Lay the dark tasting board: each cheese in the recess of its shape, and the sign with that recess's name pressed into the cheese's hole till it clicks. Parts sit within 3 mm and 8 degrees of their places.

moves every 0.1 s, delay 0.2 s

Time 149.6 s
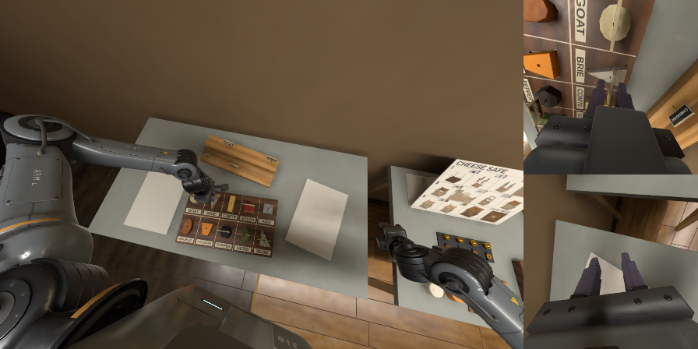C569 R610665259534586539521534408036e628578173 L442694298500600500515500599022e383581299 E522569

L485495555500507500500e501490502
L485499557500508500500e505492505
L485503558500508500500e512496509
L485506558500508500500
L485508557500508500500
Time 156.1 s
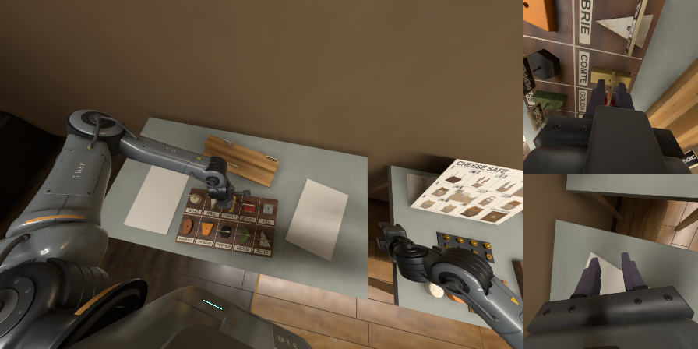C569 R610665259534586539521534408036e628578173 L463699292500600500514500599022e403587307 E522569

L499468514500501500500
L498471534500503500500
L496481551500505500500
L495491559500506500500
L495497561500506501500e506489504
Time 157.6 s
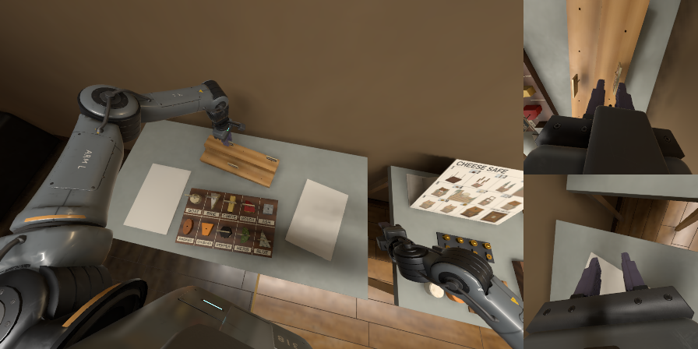C569 R610665259534586539521534408036e628578173 L458685365500600500538500593022e418576313 E522569

L500521500500501500500
L500515500
L500507500
hold
hold
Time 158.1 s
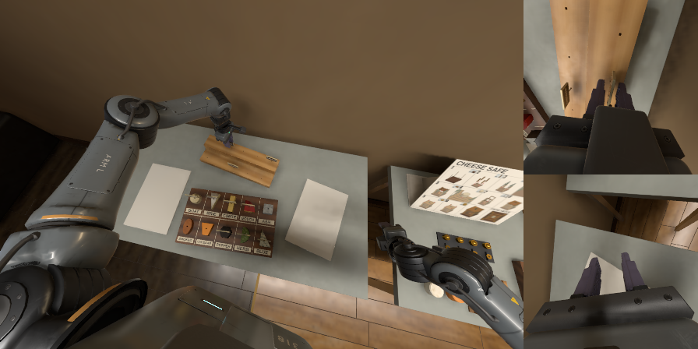C569 R610665259534586539521534408036e628578173 L458694366500600499539500592022e425583313 E522569

hold
L500500500500500500478
hold
hold
hold
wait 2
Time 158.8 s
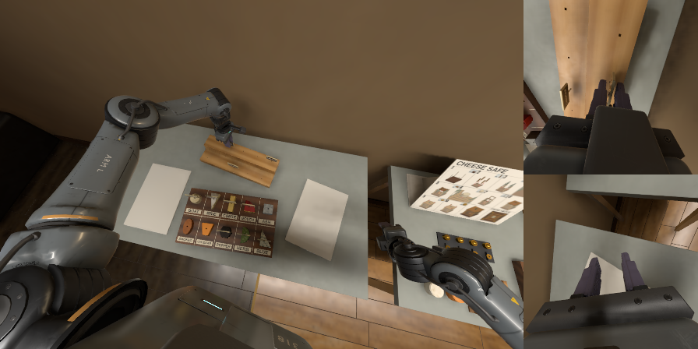C569 R610665259534586539521534408036e628578173 L458694366500600500539500592007e425583313 E522569

L499497499
L499489500
L499481500
L500475500
L505479491500499500500
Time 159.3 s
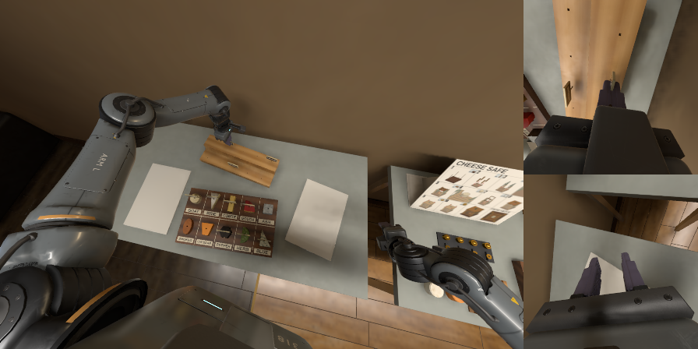C569 R610665259534586539521534408036e628578173 L458690366501600500539500592003e424581313 E522569

L515491475500498500500
L524501461500497501500
L529504453500497500500
L530504451500496500500
L530503450499495500500
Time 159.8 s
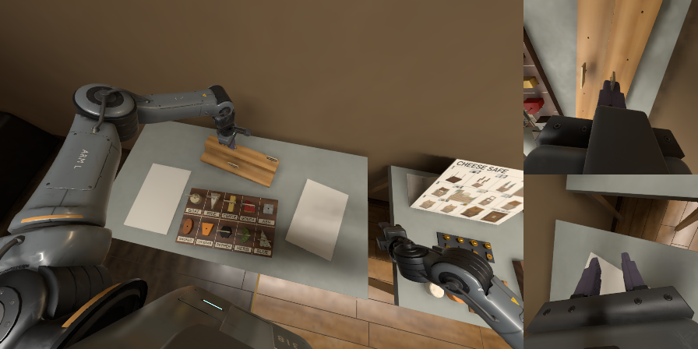C569 R610665259534586539521534408036e628578173 L465684353500600500536500593003e417576313 E522569

L531503449499495500500
L531503450500495500500
L531504450500495500500e516507501
L531503450499495500500e521507501
L530503450499495500500e524511500
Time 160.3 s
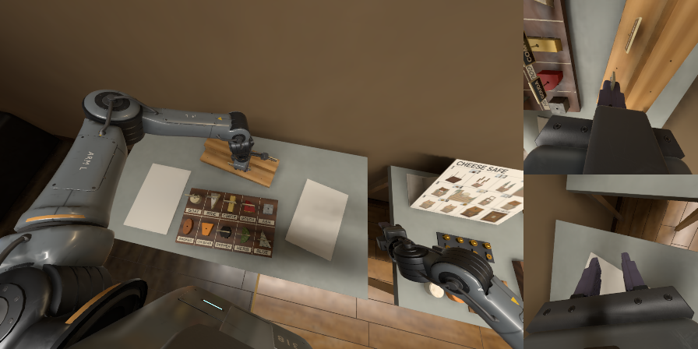C569 R609665259534586539521534408036e628578173 L484686323500600500526500597003e421580313 E522569

L531504450500495500500e527512499
L530504450500495500500e531511498
L530503451500496500500e534512496
L526505457500497500500
L519508468500498500500
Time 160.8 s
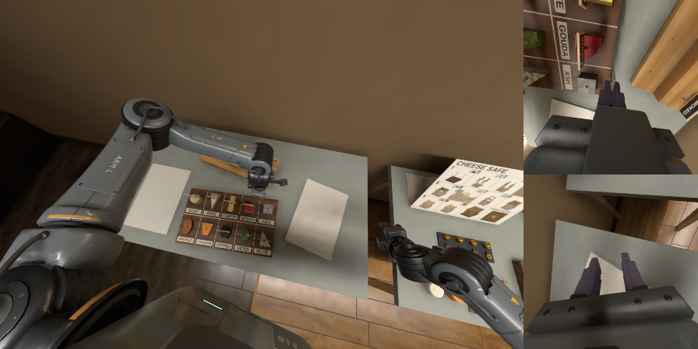C569 R610665259534586539521534408036e628578173 L501688295500600500517500599003e438586312 E522569

L512507482
L504503493
hold
hold
hold
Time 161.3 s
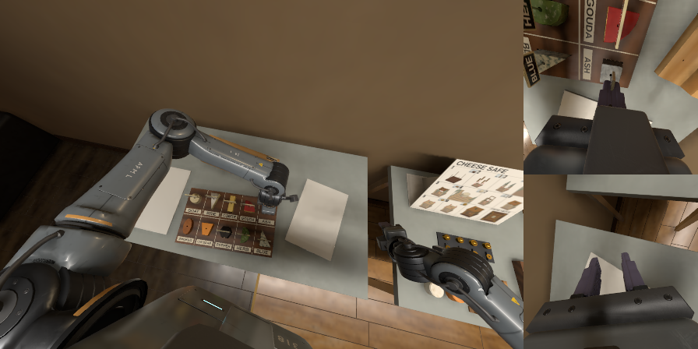C569 R609665259534586539521534408036e628578173 L506690285500600500515500599003e445590310 E522569

L501503500
L502507500
L502510500500499500500
L501512500
L500514500
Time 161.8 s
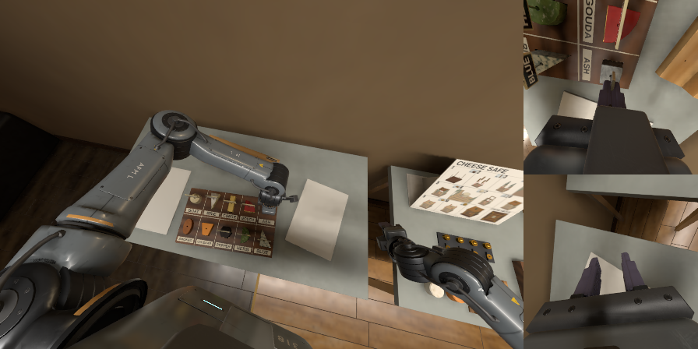C569 R610665259534586539521534408036e628578173 L507693285500600500515500599003e446591310 E522569

L500514500
L500509500
L500506500500500499500
L500503500
L500501500
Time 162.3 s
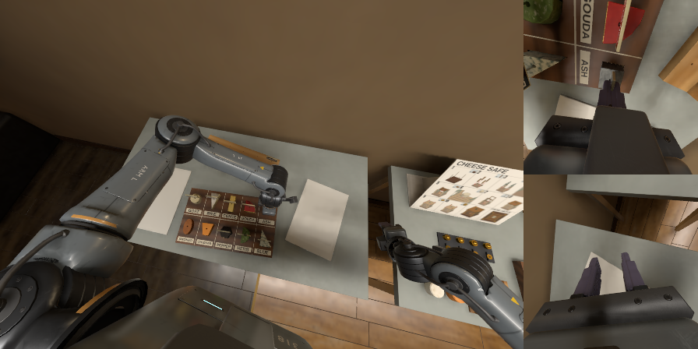C569 R609665259534586539521534408036e628578173 L507697285500600500514500599003e446594309 E522569

L500500500
hold
hold
L500500500500500500519
hold
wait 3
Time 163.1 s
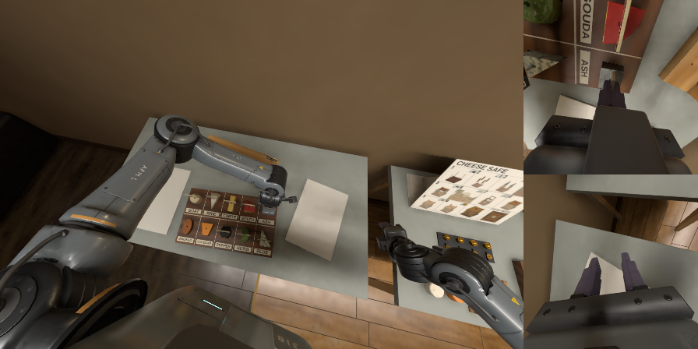C569 R610665259534586539521534408036e628578173 L507697285500600500514500599011e446594309 E522569

hold
L500494500
L500483500
L500476501
L500476501
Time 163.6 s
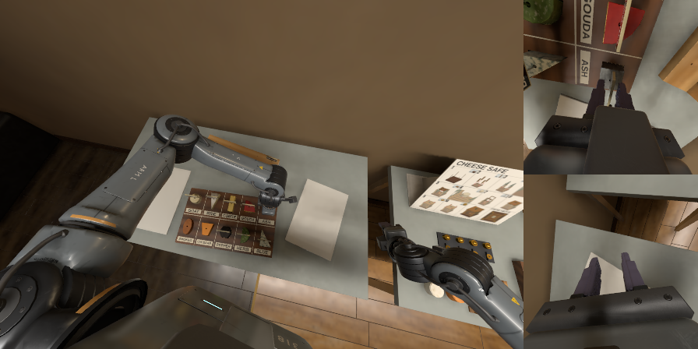C569 R610665259534586539521534408036e628578173 L507696285500600500514500599022e446593309 E522569

L500482500
hold
hold
hold
B500496500
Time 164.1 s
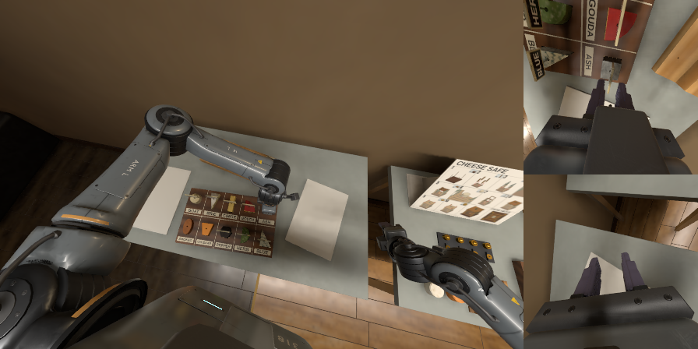C569 R610665259534586539521534408036e628578173 L507686285500600500514500599022e444588311 E522569

B499483500
B497468500
B496456500
B495451500
L501500500 B496455500
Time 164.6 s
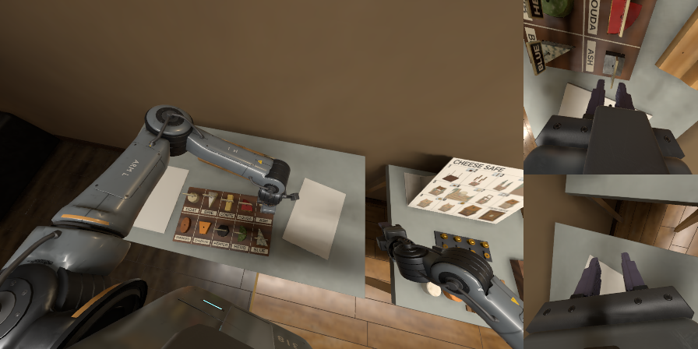C569 R609665259534586539521534408036e631578172 L506686285500600500514500599022e447588310 E522569

B497467500
B499484500
hold
hold
hold
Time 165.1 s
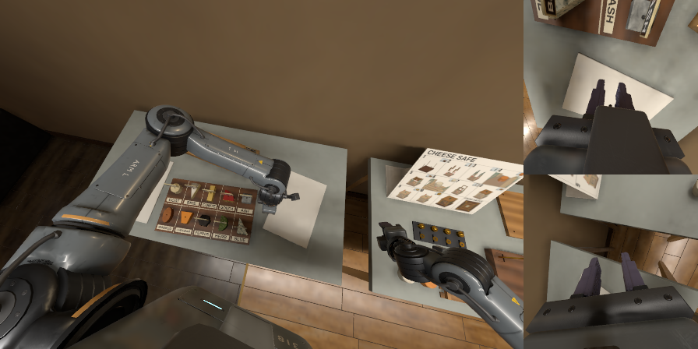C569 R610664259534586539521534408036e628578173 L507686285500600500514500599022e444588311 E522569

hold
hold
hold
L495500516500501500500
L491499534500503500500
